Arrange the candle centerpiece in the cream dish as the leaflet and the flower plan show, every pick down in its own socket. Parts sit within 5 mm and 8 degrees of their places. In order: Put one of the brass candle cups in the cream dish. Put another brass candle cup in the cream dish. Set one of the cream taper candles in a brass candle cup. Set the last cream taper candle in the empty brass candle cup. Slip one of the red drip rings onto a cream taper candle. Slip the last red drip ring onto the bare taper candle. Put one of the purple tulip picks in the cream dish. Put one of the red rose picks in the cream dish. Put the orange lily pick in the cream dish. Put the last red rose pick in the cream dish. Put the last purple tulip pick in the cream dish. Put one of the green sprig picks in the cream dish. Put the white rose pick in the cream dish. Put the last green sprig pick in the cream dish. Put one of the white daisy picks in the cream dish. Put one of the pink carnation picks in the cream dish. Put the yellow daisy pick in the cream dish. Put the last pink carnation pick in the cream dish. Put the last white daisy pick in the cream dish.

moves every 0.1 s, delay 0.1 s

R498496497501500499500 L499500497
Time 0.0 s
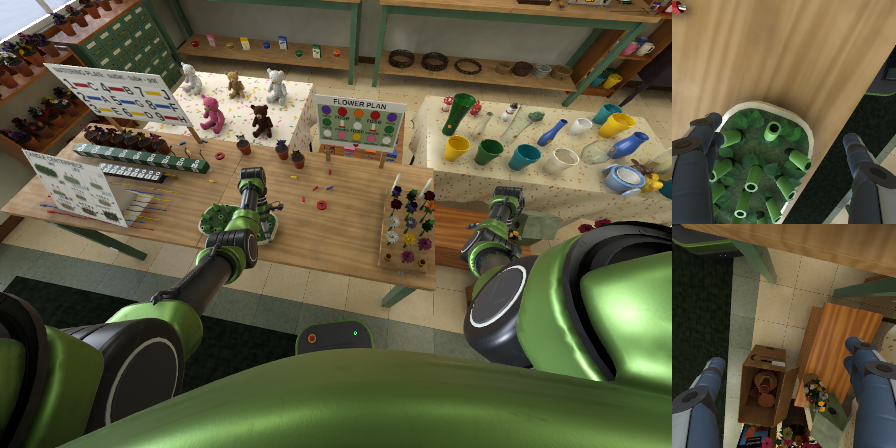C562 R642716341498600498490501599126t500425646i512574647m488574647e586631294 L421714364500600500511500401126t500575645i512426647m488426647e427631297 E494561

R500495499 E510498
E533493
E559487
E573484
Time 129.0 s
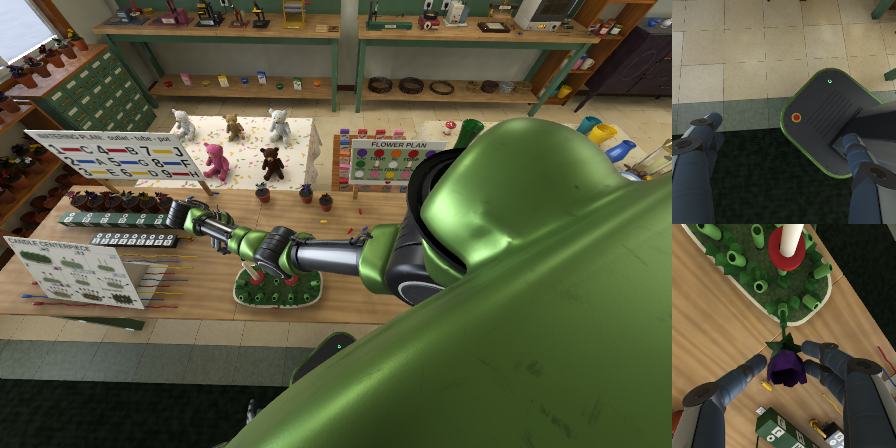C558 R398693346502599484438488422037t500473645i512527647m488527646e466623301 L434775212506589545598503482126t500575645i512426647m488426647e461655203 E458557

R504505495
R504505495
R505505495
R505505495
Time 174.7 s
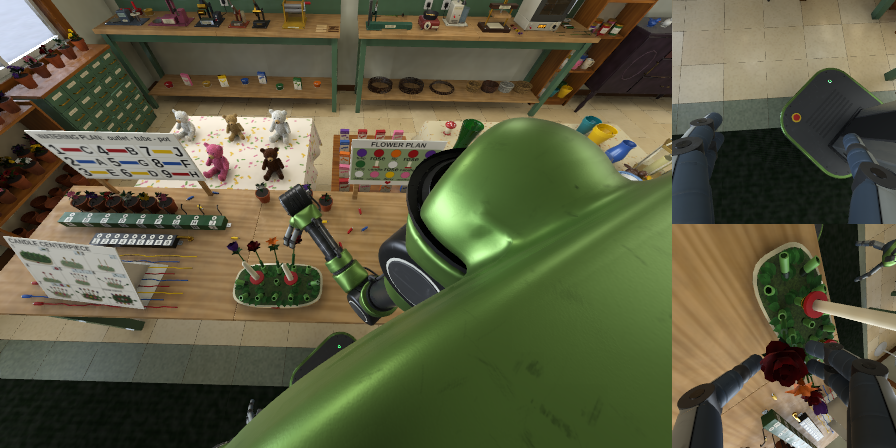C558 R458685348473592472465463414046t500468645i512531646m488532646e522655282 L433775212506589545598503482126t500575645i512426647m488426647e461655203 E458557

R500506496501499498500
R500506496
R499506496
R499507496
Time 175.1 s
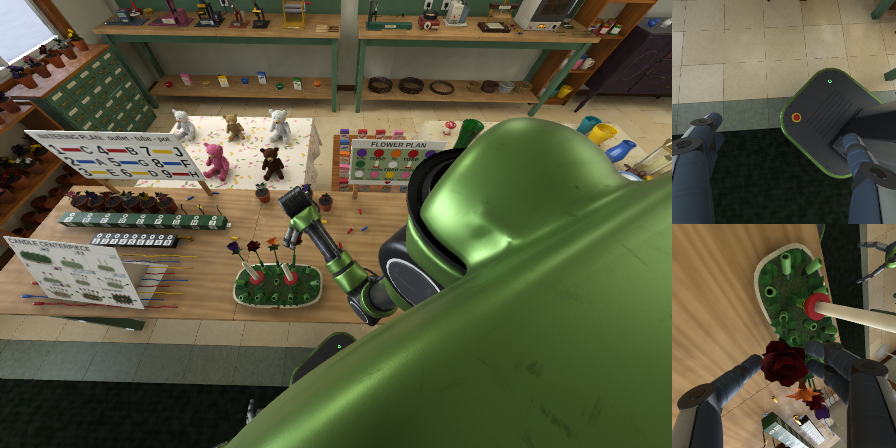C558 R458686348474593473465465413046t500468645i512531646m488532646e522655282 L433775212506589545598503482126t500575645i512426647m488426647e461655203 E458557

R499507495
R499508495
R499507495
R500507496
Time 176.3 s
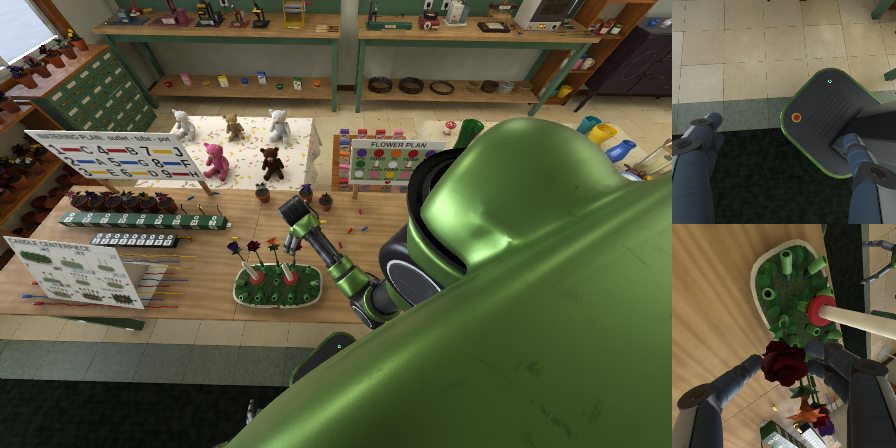C558 R457693345474593473465465413046t500468645i512531646m488532646e524656279 L433775212506589545598503482126t500575645i512426647m488426647e461655203 E458557

R500506496
R500504497
hold
hold
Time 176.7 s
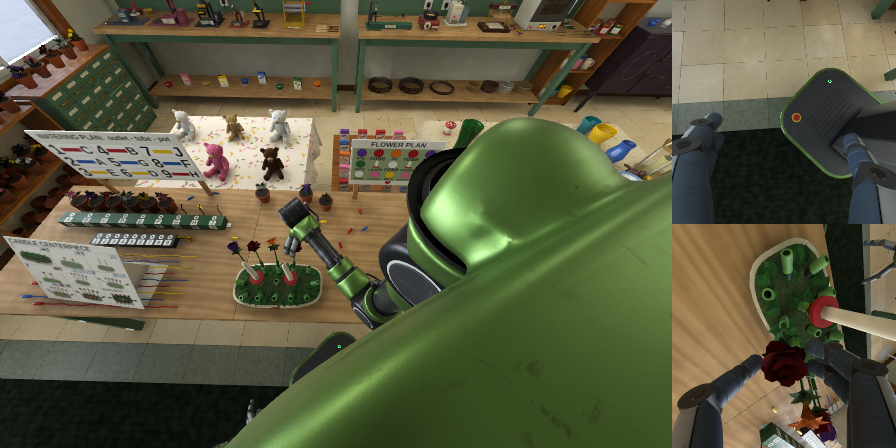C558 R457695344474593473465465413046t500468645i512531646m488532646e524656279 L433775212506589545598503482126t500575645i512426647m488426647e461655203 E458557

Rt500506499i500494499m500495500
Rt500502500i500498500m500498500
Rt500499500i500501500m500501500
Rt500498500i500502500m500502500
Rt500497500i500504500m500503500
Rt500496500i500504500m500504500
Rt500495500i500505500m500504500
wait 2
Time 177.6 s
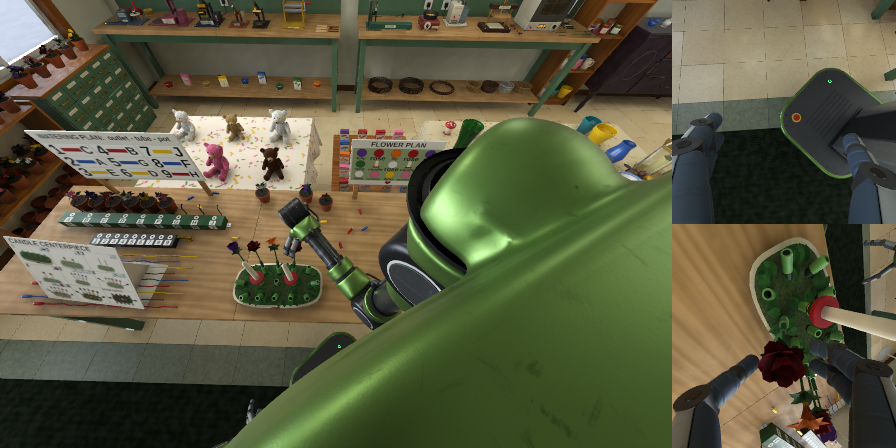C558 R457695344474593473465465413055t500463645i512536647m488536646e524656279 L433775212506589545598503482126t500575645i512426647m488426647e461655203 E458557

hold
R500498498
R502488502
R505476507
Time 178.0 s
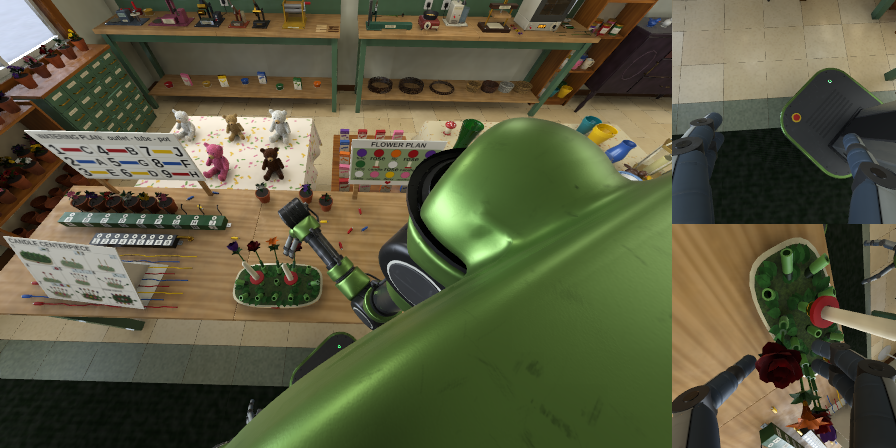C558 R457695344474593473465465413059t500461645i512538646m488537646e524656279 L433775212506589545598503482126t500575645i512426647m488426647e461655203 E458557

R513470510501502499500
R524470510501504499500
R540477508502506498500
R554485505502508498500
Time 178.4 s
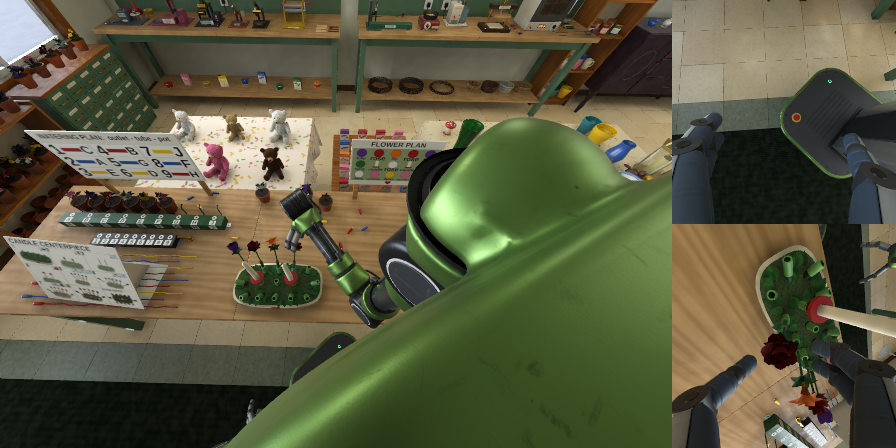C558 R461686348474593474463466414059t500461645i512538646m488537646e523655281 L434775212506589545598503482126t500575645i512426647m488426647e461655203 E458557

R563494503502509497500
R567499501502510497500
R568502500503511496500
R568503500503512496500
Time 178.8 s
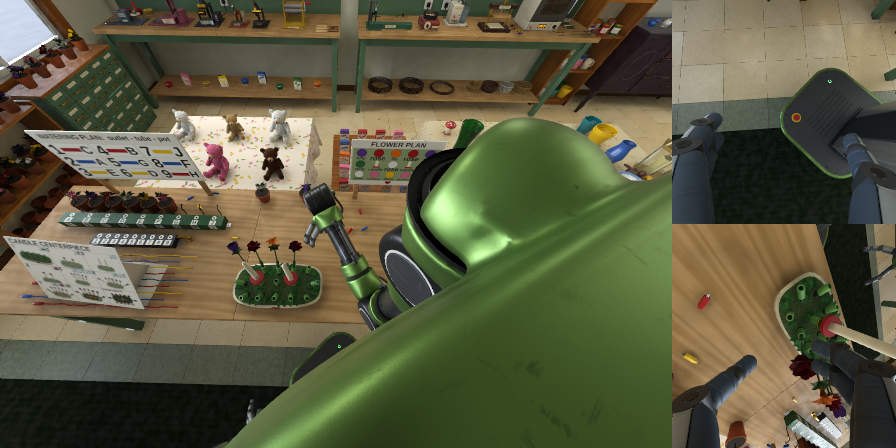C558 R481682350474594479454468417059t500461645i512538646m488537646e529656274 L433775212506589545598503482126t500575645i512426647m488426647e461655203 E458557

R568504500503512496500
R568504500503512496500
R568504500503512496500
R568504500503512496500
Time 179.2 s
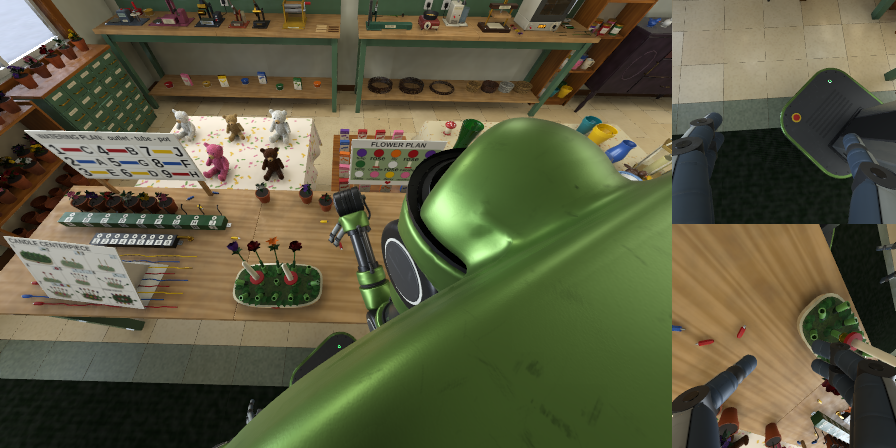C558 R504683351475596485441473424059t500461645i512538646m488537646e533656265 L433775212506589545598503482126t500575645i512426647m488426647e461655203 E458557

R569504500503512495500
R569504500503513495500
R569504500503513495500
R569504500503513496500
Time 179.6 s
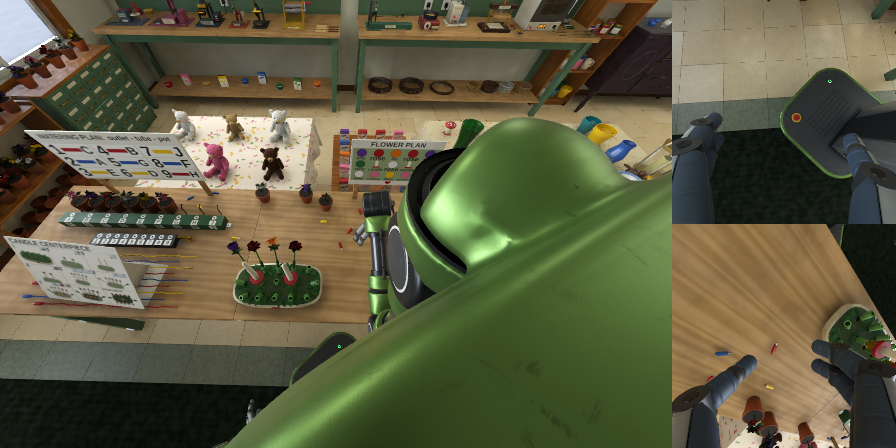C558 R527684351477597492430478432059t500461645i512538646m488537646e531655259 L433775212506589545598503482126t500575645i512426647m488426647e461655203 E458557

R569504500503513496500
R569504500504513495500
R569504501504513495500
R569504501503512495500
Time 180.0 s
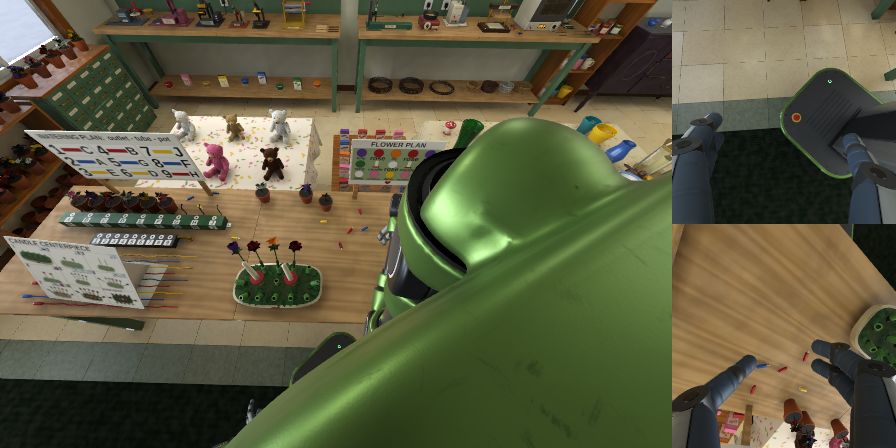C558 R550685352480598498419483444059t500461645i512538646m488537646e528655260 L433775212506589545598503482126t500575645i512426647m488426647e461655203 E458557

R569504501503512496500
R569504501503512496500
R569504501503513496500
R569503501503513495500
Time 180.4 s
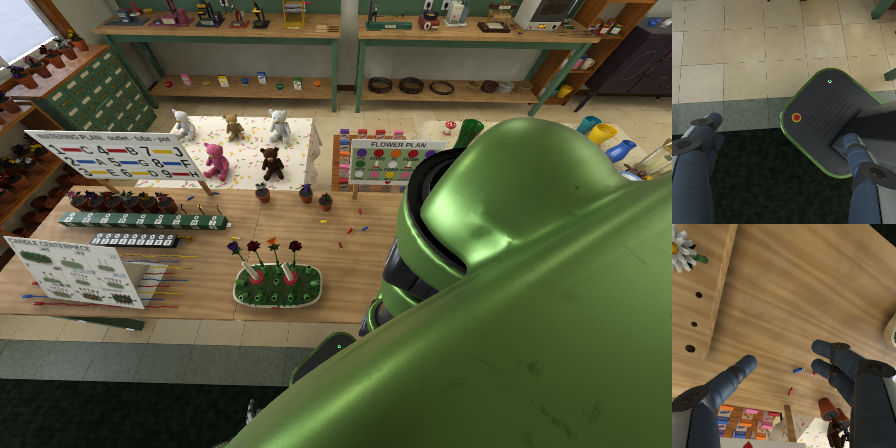C558 R574686353485599505411488455059t500461645i512538646m488537646e528656267 L433775212506589545598503482126t500575645i512426647m488426647e461655203 E458557

R569503501503512495500
R569503501503512496500
R569503501503511496500
R568504501502511496500
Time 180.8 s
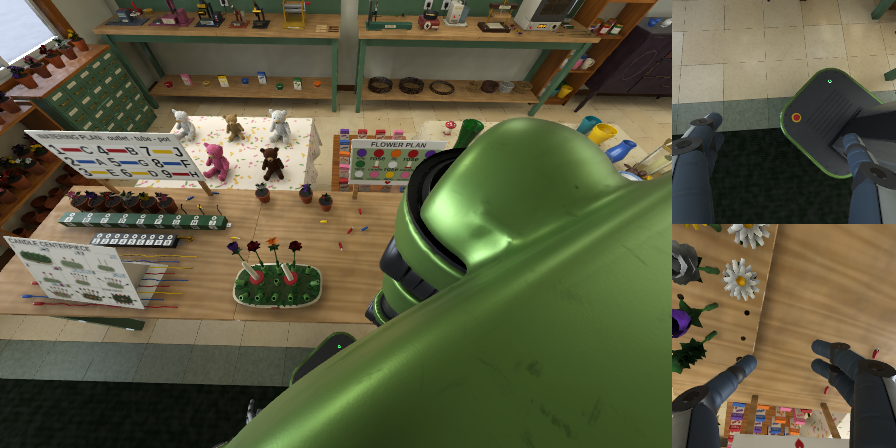C558 R600687354490599510405494470059t500461645i512538646m488537646e537656278 L433775212506589545598503482126t500575645i512426647m488426647e461655203 E458557

R567505501502510496500
R564507501502510497500
R554511501502508497500
R541513500502506497500
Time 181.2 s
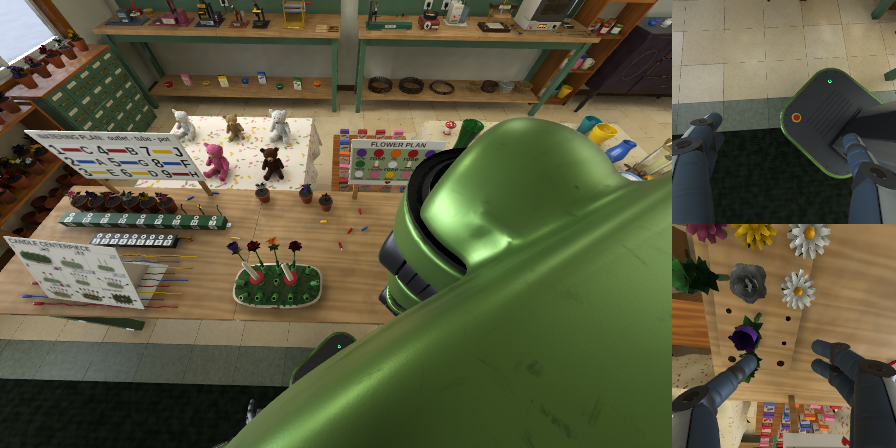C558 R620689354495599513402497481059t500461645i512538646m488537646e545654284 L433775212506589545598503482126t500575645i512426647m488426647e460655203 E458557

R524511499
R511505499501502499500
hold
hold
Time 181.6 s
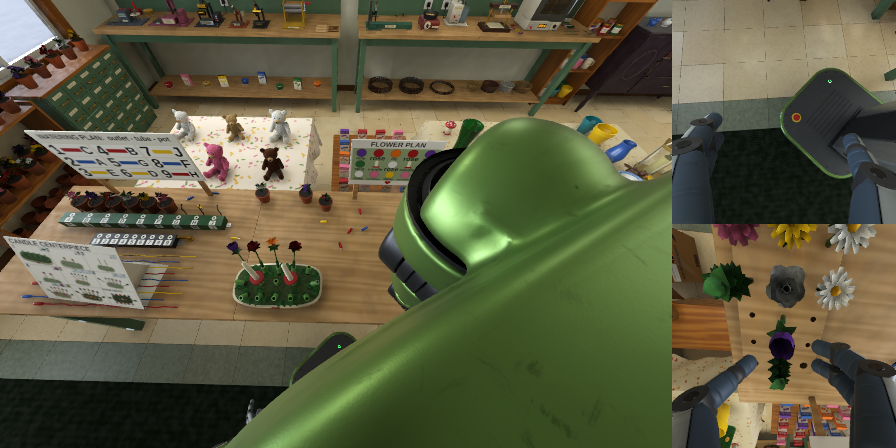C558 R630692354497599515401500486059t500461645i512538646m488537646e550653287 L433775212506589545598503482126t500575645i512426647m488426647e460655203 E458557

hold
R501508500
R502516501
R502522501
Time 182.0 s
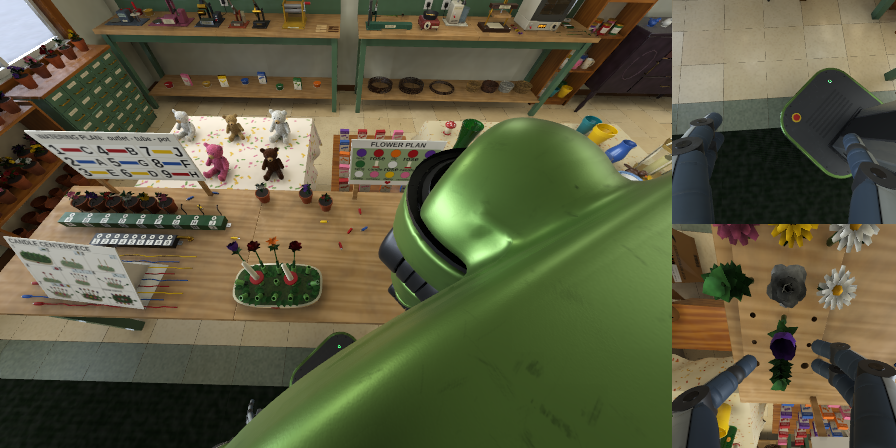C558 R631694355498599515401500486059t500461645i512538646m488537646e550653287 L433775212506589545598503482126t500575645i512426647m488426647e460655203 E458557

R501524500
R500524499
R500522498500500499500
R500515498
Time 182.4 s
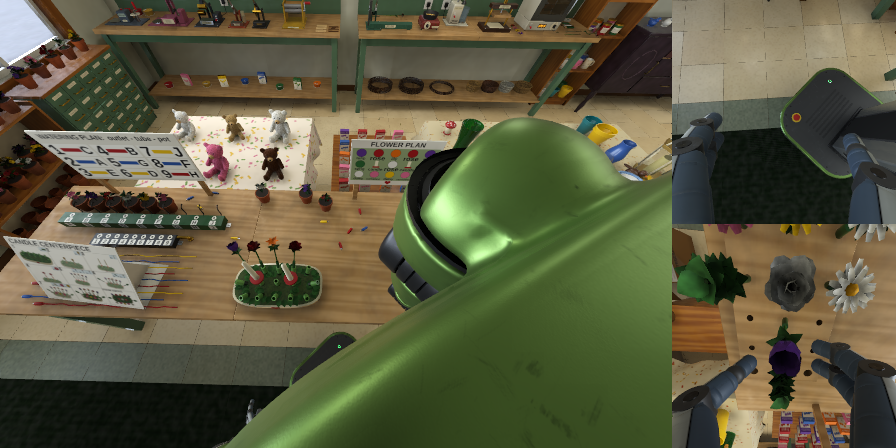C558 R631702355498599515401500486059t500461645i512538646m488537646e550653287 L433775212506589545598503482126t500575645i512426647m488426647e460655203 E458557

hold
R500502498
hold
hold
hold
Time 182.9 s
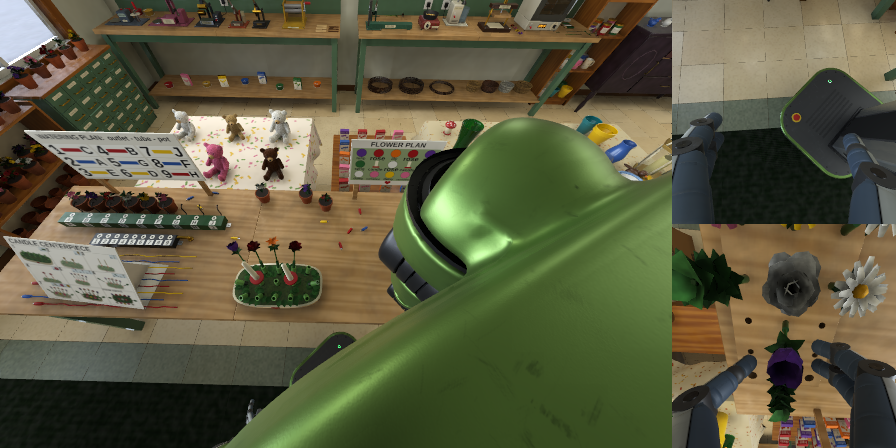C558 R631704355498599515401501486059t500461645i512538646m488537646e549653287 L433775212506589545598503482126t500575645i512426647m488426647e460655203 E458557

hold
hold
R501500497
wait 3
R500501498t500504500i500496500m500496500
Rt500505500i500495500m500495500
Ri500495500
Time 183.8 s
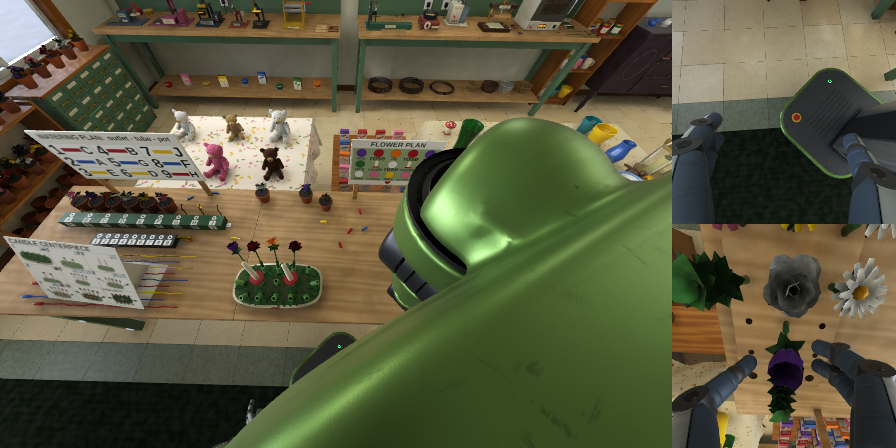C558 R631704355498599515401501486058t500462645i512538647m488537646e549653287 L433775212506589545598503482126t500575645i512426647m488426647e460655203 E458557

Rt500505500i500495500m500495500
R500500498t500505500i500495500m500495500
Ri500495500m500495500
Rt500504500i500495500m500495500
